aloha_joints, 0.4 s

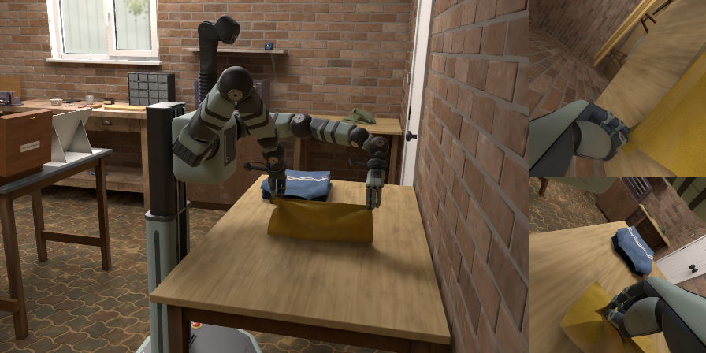R joints 146 28 29 142 2 -8 -81, 304 -58 947, 1 0 -100, 0 100 0, 0, tips 15 40 101, 18 49 105, 3 44 104, -11 42 102. L joints 99 -9 49 26 18 -64 -95, 621 -62 950, 1 -6 -100, 2 100 -6, 0, tips 12 -41 101, 19 -48 106, 3 -45 105, -10 -40 102. Torso joints 705. Base. Camera 596 -1590 1438, -20 94 -26, 98 21 2
[1.726, -0.153, 0.852, 0.445, 0.318, -1.121, -1.661, 0.00, 0.012, -0.041, 0.101, 0.019, -0.048, 0.106, 0.003, -0.045, 0.105, -0.010, -0.040, 0.102, 2.540, 0.493, 0.509, 2.470, 0.035, -0.137, -1.412, 0.00, 0.015, 0.040, 0.101, 0.018, 0.049, 0.105, 0.003, 0.044, 0.104, -0.011, 0.042, 0.102, 0.705, 0.000, 0.000, 0.000]

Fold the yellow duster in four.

[1.730, -0.099, 0.879, 0.542, 0.339, -1.057, -1.685, 0.01, 0.017, -0.062, 0.089, 0.017, -0.028, 0.096, 0.004, -0.037, 0.101, -0.010, -0.040, 0.102, 2.485, 0.472, 0.509, 2.465, 0.022, -0.097, -1.448, 0.00, 0.017, 0.061, 0.089, 0.016, 0.030, 0.096, 0.004, 0.039, 0.100, -0.011, 0.042, 0.102, 0.705, 0.000, 0.000, 0.000]
